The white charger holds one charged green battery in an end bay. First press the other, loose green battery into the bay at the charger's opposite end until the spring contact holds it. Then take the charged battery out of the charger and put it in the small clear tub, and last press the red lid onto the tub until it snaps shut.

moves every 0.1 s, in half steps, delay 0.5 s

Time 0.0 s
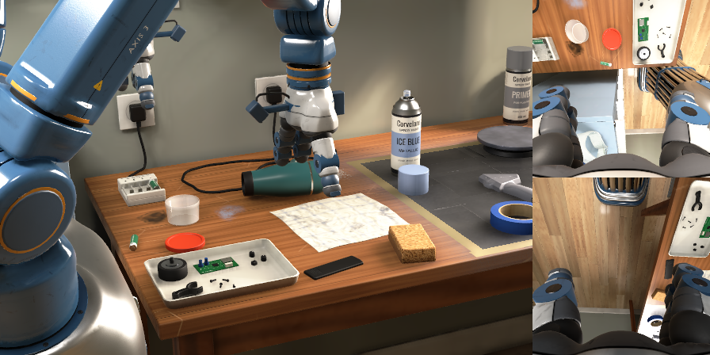C520 R510602541500600500466500594115t500428616i515570617m485570617e476511481 L440594626500600500533500406115t500572616i515429617m485429617e395500577

hold
R500498500 L500498500
Re498506498 Le496506496
Re496512494 Le494514494
Re493516492 Le491520493
Re491520493 Le489524491
Re491524491 Le487530489
Re491528491 Le487534489
Re489530491 Le489536489
Re489530491 Le489536489
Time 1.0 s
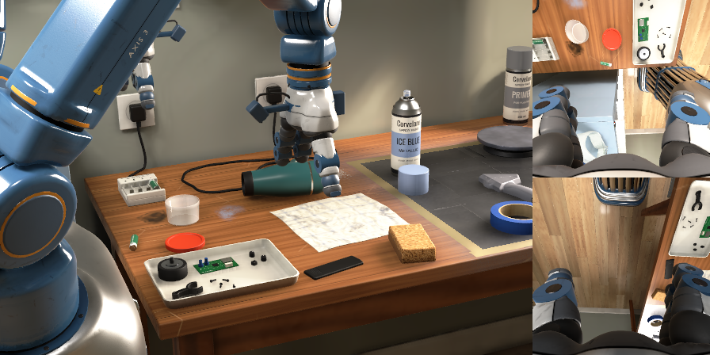C520 R510602541500600500466500594115t500428616i515570617m485570617e476514480 L440594626500600500533500406115t500572616i515429617m485429617e394503576

Re491530493 Le489536491
Re493528492 Le491534493
Re494526494 Le494530494
Re494522496 Le496524494
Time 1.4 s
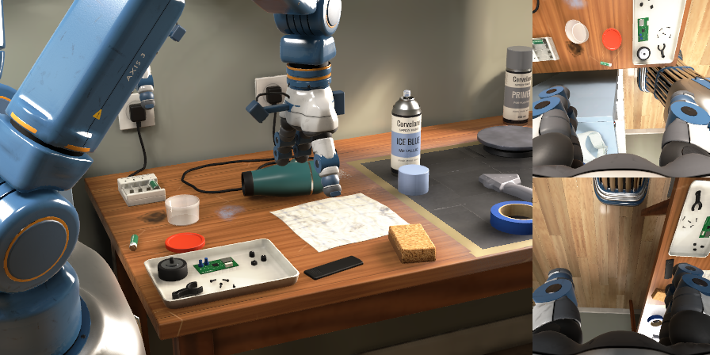C520 R510602541500600500466500594115t500428616i515570617m485570617e474520478 L440594626500600500533500406115t500572616i515429617m485429617e392510573

Re496518498 L500500500e498520496
R500502500 L498502500e498512498
hold
L500500500
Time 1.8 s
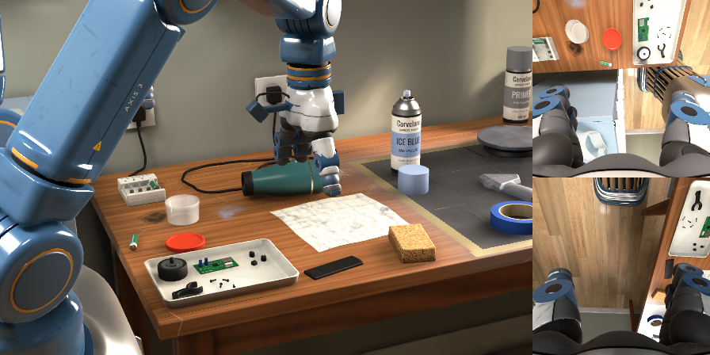C520 R510601541500600500466500594115t500428616i515570617m485570617e472526476 L440594626500600500534500406115t500572616i515429617m485429617e390518572

hold
hold
hold
hold
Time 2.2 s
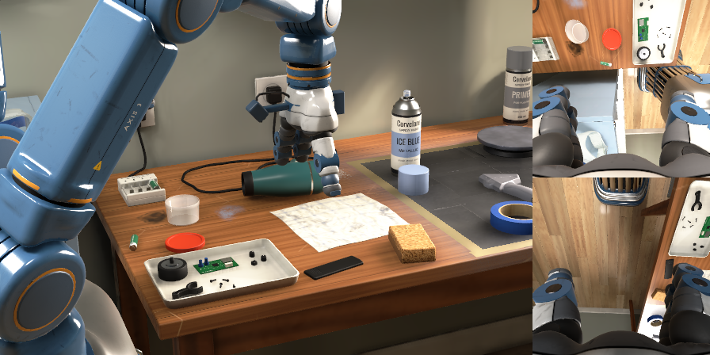C520 R510602541500600500466500594115t500428616i515570617m485570617e471529476 L440594626500600500533500406115t500572616i515429617m485429617e389521571

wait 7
L498504502500496500500t500498500i500502500m500502500
L496510504500494500500t500496502i500504501m500504501
L494516506500488500500t500499500i500502500m500502500
L491522509500482500500t500494500i500506500m500506500
L489530511500478500500t500490499i500511499m500511499
L489534513500476500500t500489499i500511499m500511499
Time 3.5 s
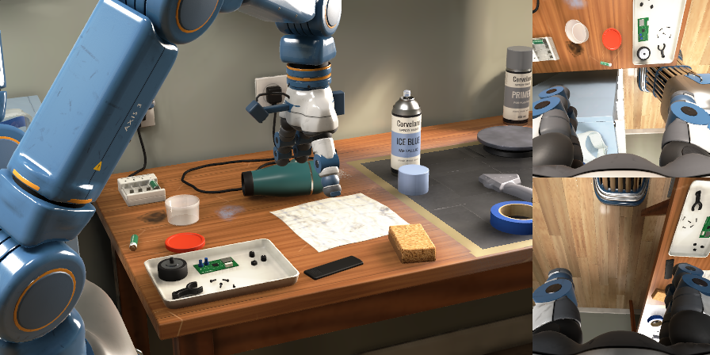C520 R510602541500600500466500594115t500428616i515570617m485570617e471529476 L440594627500600500534500406115t500572616i515429617m485429617e389521571

L487534515500476500500t500490499i500510499m500510499
L487534515500476500500t500490500i500511500m500511500
L487536515500474500500t500489500i500512499m500512499
L489534515502474500500t500488498i500512497m500512497
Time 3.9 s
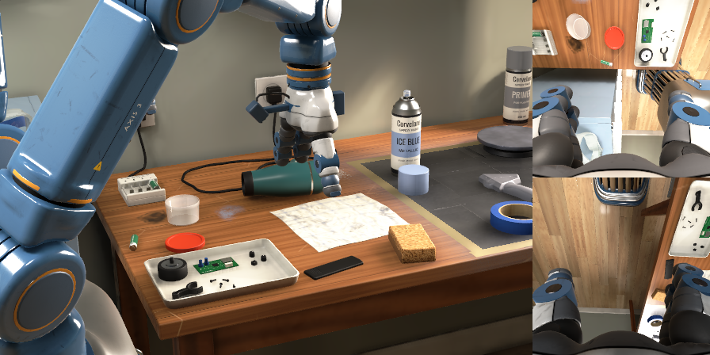C520 R510602541500600500466500594115t500428616i515570617m485570617e471529476 L439598628500600500544500410110t500567617i515435618m485435618e391521573

L489534513502476500500t500489496i500512495m500512495
L489534513500476500500t500488494i500513493m500513493
L489536511500474500500t500488493i500512494m500512494
L491536509500474500500t500489494i500512496m500512496
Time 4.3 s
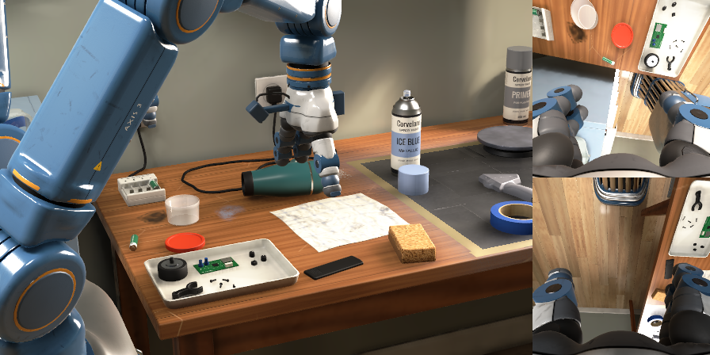C520 R510602541500600500466500594115t500428616i515570617m485570617e471529476 L436606632500600500560500420085t500555616i515447617m485447617e393522576

L494536506500474500500t500489496i500511498m500511498
L496538506500476500500t500490498i500511499m500511499
L496538504500476500500t500495500i500505500m500505500
L496538502500474500500t500495500i500505500m500505500
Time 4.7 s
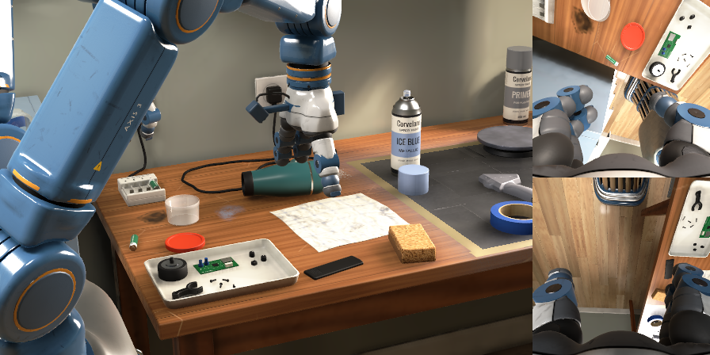C520 R510602541500600500466500594115t500428616i515570617m485570617e471529476 L434614635500600500575500434057t500542612i515462612m485462612e396523579

L496538502502474500500t500495500
L496538504502476500500t500497499i500503499m500503499
L496538504500476500500t500493496i500506497m500506497
L496538504500474500500t500499500i500501500m500501500
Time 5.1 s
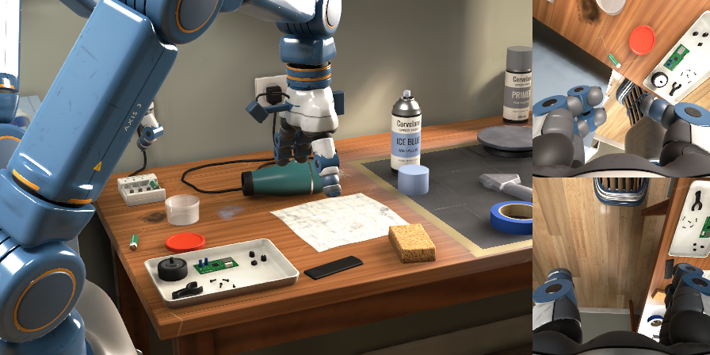C520 R510602541500600500466500594115t500428616i515570617m485570617e471529476 L433623636500600500586500450034t500530608i515474609m485474609e400525582

L496538502500474500500t500496499i500503499m500503499
L496538502500474500500t500501502i500498501m500498501
L496540502500476500500
L498538504500476500500
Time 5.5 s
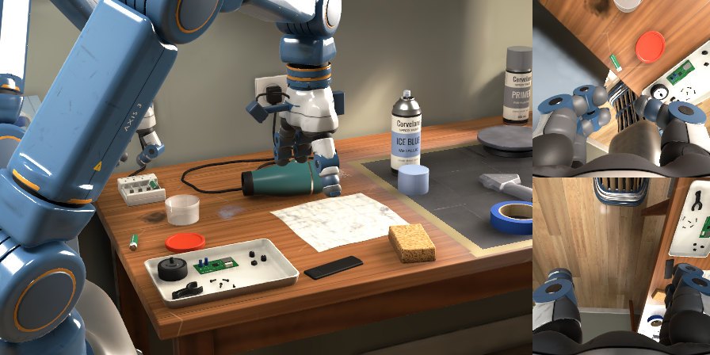C520 R510602541500600500466500594115t500428616i515570617m485570617e471529476 L432632637500600500595500468026t500526607i515477609m485477609e403528586

L496532504500478500500i500499501m500499501
L496528502502480500500
L498520500502486500500
L500512500500492500500
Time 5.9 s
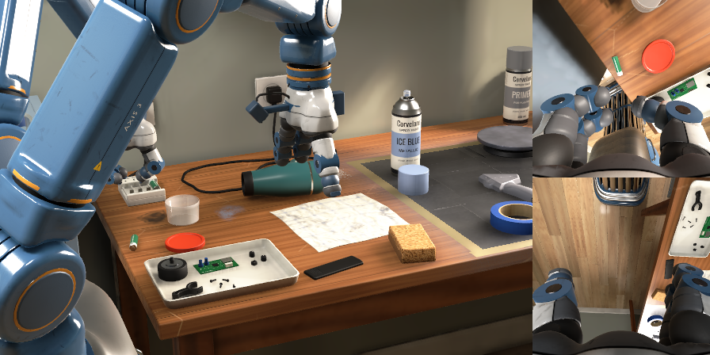C520 R510602541500600500466500594115t500428616i515570617m485570617e471529476 L431640638500600500599500488022t500523607i515479608m485479608e408531591

hold
hold
hold
hold
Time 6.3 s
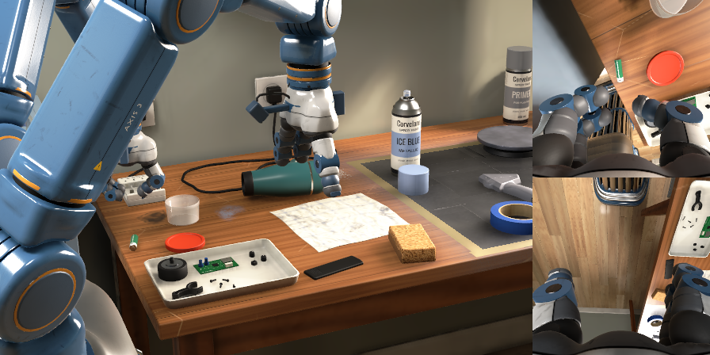C520 R510602541500600500466500594115t500428616i515570617m485570617e471529476 L431648639500600500600500504024t500524608i515477609m485477609e411534594

hold
hold
hold
hold
L498514502
